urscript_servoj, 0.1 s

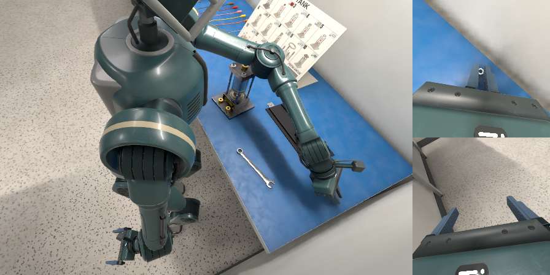R joints 1 24 -114 36 -79 43 -166, -183 -311 478, -82 -1 -57, -1 100 0, 110. L joints 85 -14 -107 55 -125 42 59, 599 -201 923, 62 -37 -70, -53 -85 -2, 12. Torso joints 406. Base. Camera 134 -428 1568, 6 55 -84, 100 2 9
servoj([0.0191, 0.4215, -1.9908, 0.6332, -1.3782, 0.7487, -2.8941]) # right
rq_move(0) # right
servoj([1.4864, -0.2384, -1.8756, 0.9558, -2.1769, 0.7388, 1.0293]) # left
rq_move(227) # left
set_torso([0.406])
set_base([0.000, 0.000, 0.0000])

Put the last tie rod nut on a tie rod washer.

servoj([1.5519, -0.1697, -1.8616, 1.1300, -2.2430, 0.8860, 1.2264]) # left
rq_move(237) # left
set_base([0.000, 0.000, -0.0001])
